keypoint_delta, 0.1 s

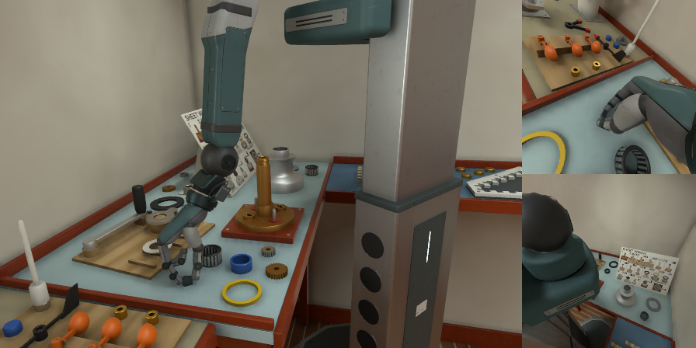R -161 388 597, 18 95 -26, -97 14 -18, 7, tips 15 31 125, 15 62 126, 6 44 74. Base. Camera 408, -1 30 95, 100 4 0

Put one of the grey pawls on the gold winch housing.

R500500500493501498507499501t501505498i501495498m500500497 B500500500
